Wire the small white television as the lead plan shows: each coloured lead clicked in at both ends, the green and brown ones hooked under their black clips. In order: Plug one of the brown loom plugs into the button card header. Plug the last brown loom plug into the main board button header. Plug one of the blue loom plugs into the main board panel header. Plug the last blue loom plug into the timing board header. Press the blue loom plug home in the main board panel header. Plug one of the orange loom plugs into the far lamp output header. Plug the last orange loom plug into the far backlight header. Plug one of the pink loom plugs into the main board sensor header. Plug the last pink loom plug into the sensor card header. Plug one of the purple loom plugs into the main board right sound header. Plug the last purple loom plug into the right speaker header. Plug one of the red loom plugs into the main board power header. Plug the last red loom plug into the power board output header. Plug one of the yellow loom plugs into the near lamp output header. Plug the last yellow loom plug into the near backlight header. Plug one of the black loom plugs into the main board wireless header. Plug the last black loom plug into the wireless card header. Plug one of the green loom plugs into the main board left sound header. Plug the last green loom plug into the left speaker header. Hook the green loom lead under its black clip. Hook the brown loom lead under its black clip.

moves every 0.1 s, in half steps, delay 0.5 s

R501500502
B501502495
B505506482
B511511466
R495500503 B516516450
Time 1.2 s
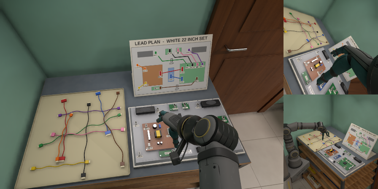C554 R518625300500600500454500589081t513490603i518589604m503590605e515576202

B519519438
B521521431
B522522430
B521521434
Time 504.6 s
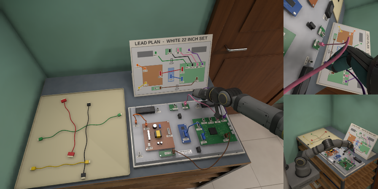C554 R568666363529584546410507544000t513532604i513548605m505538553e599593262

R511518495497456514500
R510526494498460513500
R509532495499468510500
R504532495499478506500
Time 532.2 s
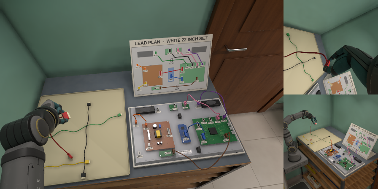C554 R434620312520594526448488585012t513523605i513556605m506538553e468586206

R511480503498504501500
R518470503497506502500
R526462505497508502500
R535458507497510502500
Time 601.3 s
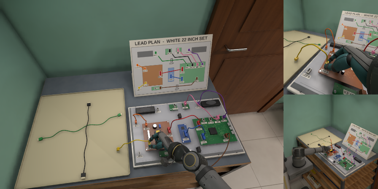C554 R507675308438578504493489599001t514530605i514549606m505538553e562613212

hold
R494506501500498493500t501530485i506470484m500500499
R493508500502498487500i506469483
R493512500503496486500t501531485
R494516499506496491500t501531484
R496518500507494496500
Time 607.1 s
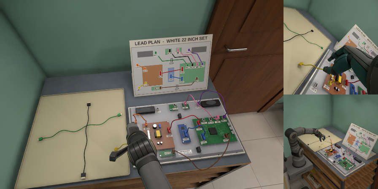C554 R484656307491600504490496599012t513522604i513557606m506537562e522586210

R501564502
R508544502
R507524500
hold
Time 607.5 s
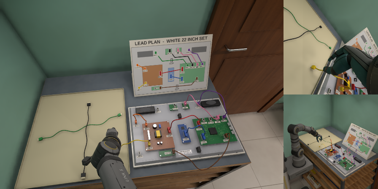C554 R468668306509600501492500600012t513522604i513557606m506537562e507583223

hold
hold
R503508501
R503518501
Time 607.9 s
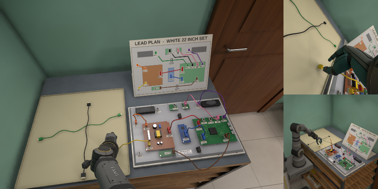C554 R468677307510599501493500600012t513522604i513557606m506537562e504583228

R503518501
hold
hold
hold
hold
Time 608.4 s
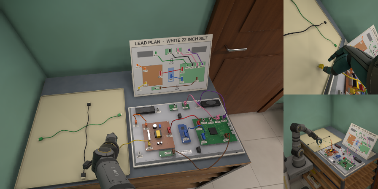C554 R468677306510599501493499600012t513522604i513557606m506537562e504584228

hold
hold
R504512502498502501500
R505522504498504501500
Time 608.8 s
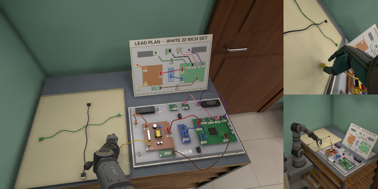C554 R468680306510599501493499600012t513522604i513557606m506537562e503584230

R507526503
R504520502
R504514502
R503512501
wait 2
R501502502
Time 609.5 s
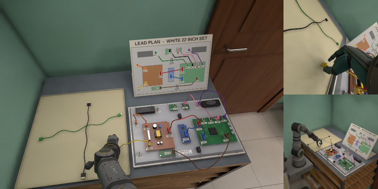C554 R469682307510600500494500600012t513522604i513557606m506537562e503584232

hold
R501500502
hold
hold
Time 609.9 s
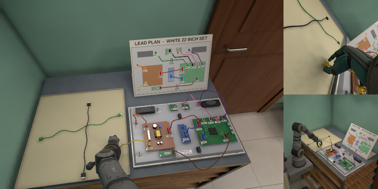C554 R469685307510600500494500600012t513522604i513557606m506537562e502584233

Rt500505500i500495500
hold
Rt500505500i500494500
Rt500504500i500494500
Rt500504500i501494500
Rt500500499i500497500
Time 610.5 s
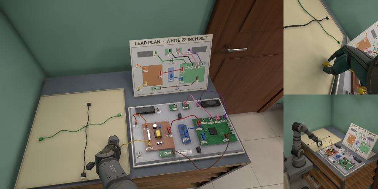C554 R469685307510600500494500600012t513522604i513557606m506537562e502584233

Rt500504499i501495498
Rt501509497i502491496m500500497
Rt501512497i502490496
hold
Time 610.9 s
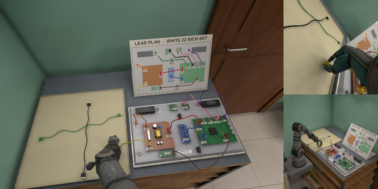C554 R469685307510600500494500600004t513527604i513551606m506537562e502584233

Ri501490497m500500497
hold
Rm500500497
hold
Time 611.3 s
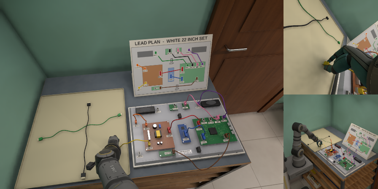C554 R469685307510600500494500600003t513527604i513549605m506537562e502584233

hold
R501490502i502489496m500500498
R501480502
R501464502
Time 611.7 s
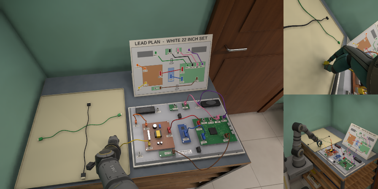C554 R469685307510600500494500600002t513528604i513549606m506537557e502584233

R502458499m500500498
R502466499
R500480500
hold
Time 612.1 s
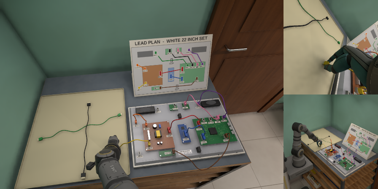C554 R469684307510600500494500600002t513528604i513549606m506537555e502584233

hold
hold
hold
hold
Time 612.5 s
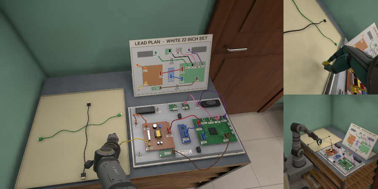C554 R469678306510600501494500600002t513528604i514549606m506537553e504584229

hold
R516480499502500485500t502512496i502488496
R533460496504500469500t502513495i502488495
R548454490509498457500
R556462484510498452500
R563476480509498450500
R567486480509498450500
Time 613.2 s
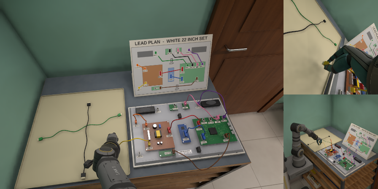C554 R469678307510599500494500600002t513528604i514549606m506537553e504584229

R567496480508498453500
R564502482508498455500
R555514487507498463500
R544522492506498468500
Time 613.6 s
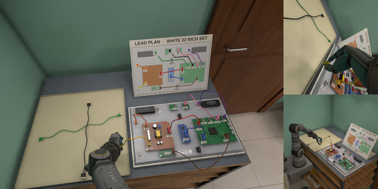C554 R477671305533594505493497600002t513529604i514549605m506537553e506583225

R530530496
R516528499
R507522500
hold
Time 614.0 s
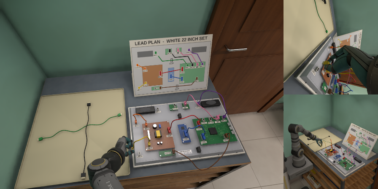C554 R490670301559580510490495599002t513529604i514549605m506537553e506583223

R503504501
hold
hold
hold
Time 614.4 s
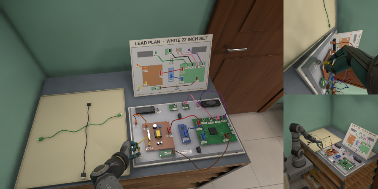C554 R494675300565575512489494599002t513529604i514549605m506537553e504583227

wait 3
R503500501502500503500
R503502501504498507500
R503504501
R503506501
R501508502
R501508502501500502500
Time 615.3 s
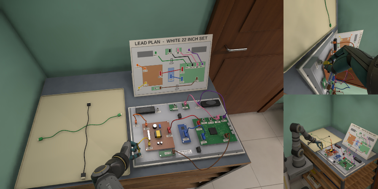C554 R494675300565575512489494599002t513529604i514549605m506537553e504583227

hold
R503506501503502501500
Rt503512496
hold
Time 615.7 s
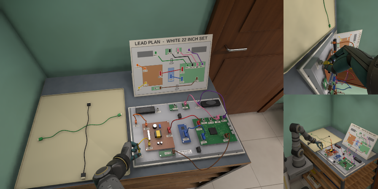C554 R494676300563577514489491599002t513529604i514549605m506537553e504583226

R500504500
hold
hold
hold
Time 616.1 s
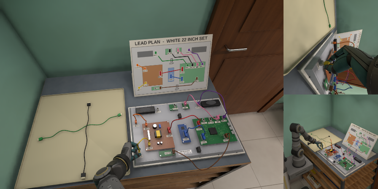C554 R494676300562577514489491599002t512529604i513549605m506537553e504583227

R501504502501500502500t504518493i503481492
Rt505523491i505476489
R503508501503502501500t505523490i504475488
R502510499503502501500i502475487
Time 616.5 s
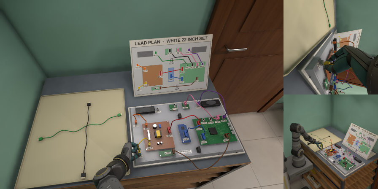C554 R494677300563577514490490599002t512529604i513549605m506537553e504583227

R502508499503502501500
hold
hold
hold
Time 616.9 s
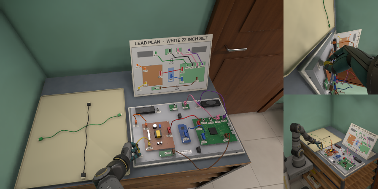C554 R494677300562577515490489599001t512530603i516549606m506537553e504583227

hold
Rt508522490i505476488
hold
hold
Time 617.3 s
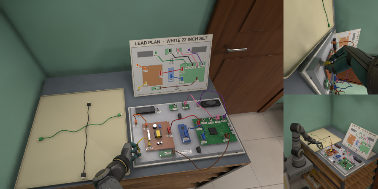C554 R494677300562577516491487599000t511530603i513549605m506537553e503584228

R503508501499502503500t508527487i506471484
R503508501503502505500t508528486i507470483
R501512502506504506500
R501514502508504505500
R499518503507506503500
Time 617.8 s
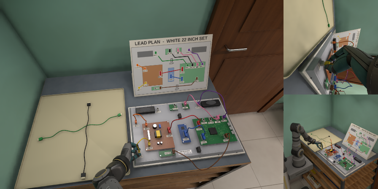C554 R494677300562577516491487599001t512530603i513549605m506537553e503584228

R501518502506506501500
R501516502
R501514502503502501500
hold
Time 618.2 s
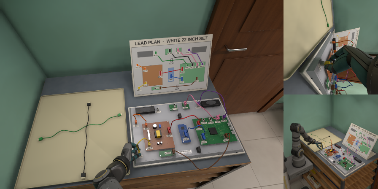C554 R494677300561577517493485599000t512530604i513549605m506537553e503584228

hold
hold
Rt511528486
R501504502
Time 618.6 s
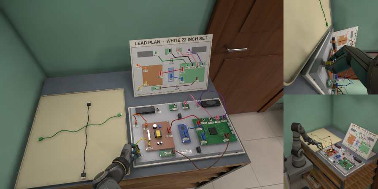C554 R493679300561577518496481598000t510531603i513549605m506537553e502584231

R499500503499500498500
R498498504498500497500
hold
hold
hold
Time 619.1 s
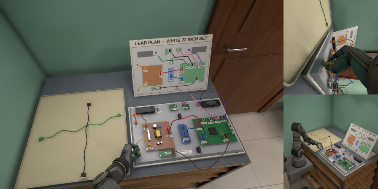C554 R494679300561577518496480598000t510530603i513549605m506537553e501584231

hold
R501500502
hold
Rt510529485
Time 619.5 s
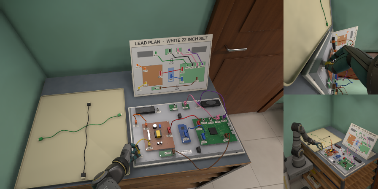C554 R494679300562576518496481598001t512530604i513548605m506537553e501584231

hold
R501500502
hold
hold
hold
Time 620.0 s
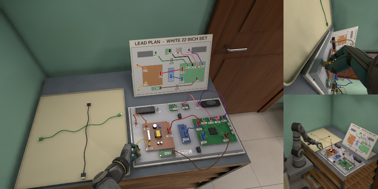C554 R494679300562576517496481598001t512530604i513548605m506537553e501584231

Rt506521491i504479490
Rt502506498i501493498
Rt500499500i500501500
Rt500499500i500501500
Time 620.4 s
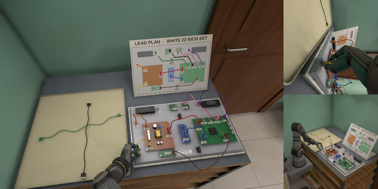C554 R494678300562576517496481598001t513530604i513548605m506537553e501584231

Rt501499500i500502500
Rt501498500i500502500
Rt501495500i499505500m500500502
Rt500495500
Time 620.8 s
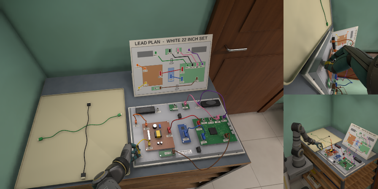C554 R494678300562576517496481598001t513529604i513549605m506537553e502584231

Rt500497500m500499506
Rm500500503
hold
Rm500500502
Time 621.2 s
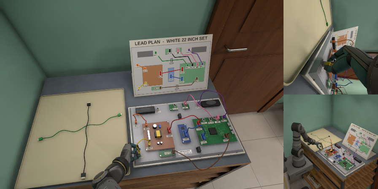C554 R494679300562576518495481598006t513526604i513552606m506537553e501584231

hold
hold
R493490500m499500502
R483478499
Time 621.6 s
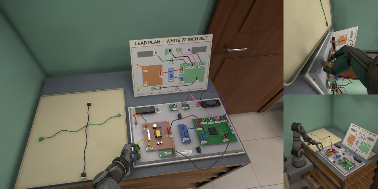C554 R494679300562576518496481598011t513522604i512556606m506537557e501584231

R473456498m500500502
R468440501m500500502
R464426503
R459422506498498504500
R451426516492488510500
R441434527485480518500
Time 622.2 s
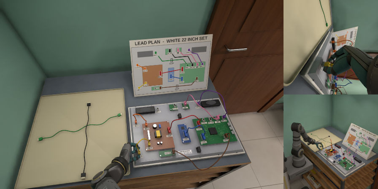C554 R492677300562576518495481598011t513522604i512556606m505536560e502584229

R435442535481472526500
R432446539480468529500
R431446540480466529500
R436450537482468528500
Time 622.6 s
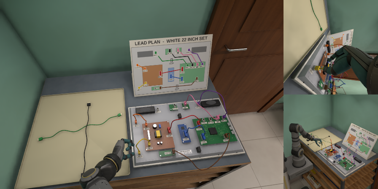C554 R487667300562577518495481598011t513522604i512556606m505536562e505583224

R454462528486478520500
hold
hold
hold
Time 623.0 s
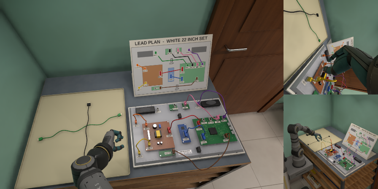C554 R475656306547586517482490598011t513522604i512556606m505536562e508583220

R501500502
hold
hold
hold
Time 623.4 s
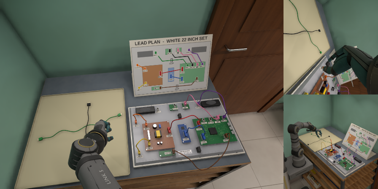C554 R467650310536592516471495596011t513522604i512556606m505536562e508583221

hold
hold
R501480502
R501464502
R501464502
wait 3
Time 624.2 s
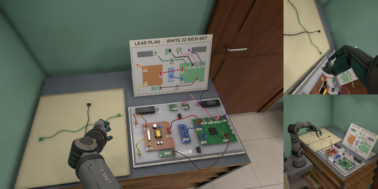C554 R467650310536592516471495596011t513522604i512556606m505536562e508583221

hold
B500496500
B500483500
B500467499
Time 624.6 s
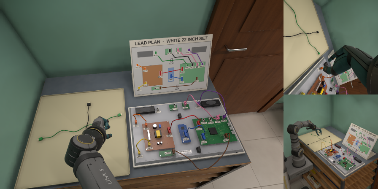C554 R467645310536592516471495596011t513522604i512556606m505536562e509583220

B499455499
B499451499
B499456499
B500470499
B500487500
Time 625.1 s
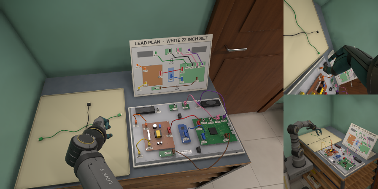C554 R470645311536592516471495596011t513522604i512556606m505536562e515583220

hold
hold
hold
hold
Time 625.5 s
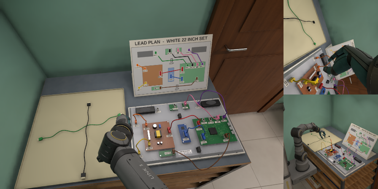C554 R489645312536592516471495596011t513522604i512556606m505536562e530583222

hold
hold
B499503500
B495512500
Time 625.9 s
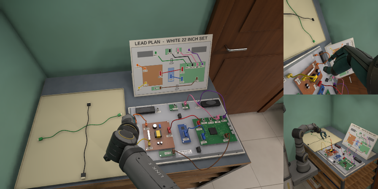C554 R491645313536592516471495596011t513522604i512556606m505536562e533583222

B490524500
B485536500
B482546500
B479554500
B476559500
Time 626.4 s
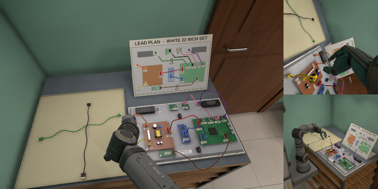C554 R491645313536592516471495596011t513522604i512556606m505536562e531583221

B475562500
B475562500
B476559500
B478553500
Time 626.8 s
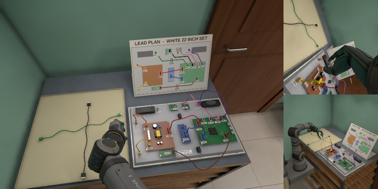C554 R479645306536592516471495596011t513522604i512556606m505536562e520583215

B482545500
B486536500
B491525500
B495512500
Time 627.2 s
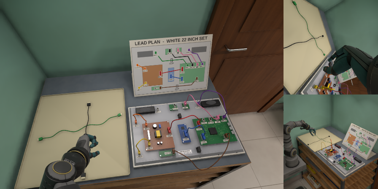C554 R454645293536592516471495596011t513522604i512556606m505536562e496583202

hold
hold
hold
hold
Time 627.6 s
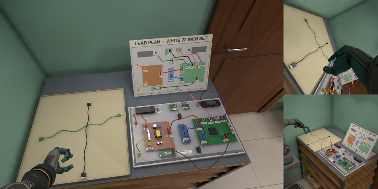C554 R436645283536592516471495596011t513522604i512556606m505536562e478583192

hold
hold
hold
R501510528505486497500t500497500i500503499
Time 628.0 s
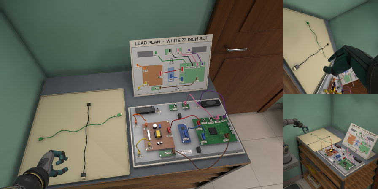C554 R434645281536592516471495596011t513522604i512556606m505536562e475583191

R497520553509474492500
R496530573514462489500i500503500
R494534581514458489500
R494534581516458488500
R495534583516458488500
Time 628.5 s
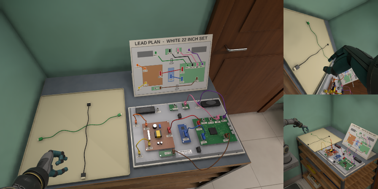C554 R433645281536592516471495596011t513522604i512556606m505536562e475583191

R495532583517458490500
R495532580515458491500
R495530576515460491500
R496528570513462490500
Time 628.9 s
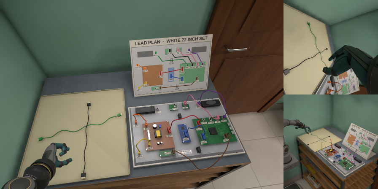C554 R433649291537589527455491589016t513520604i513559605m505536562e473583196

R498526565513466490500
R498526558511468491500e507516557
R497524553509472492500e527520563
R497524556510470494500e549526573
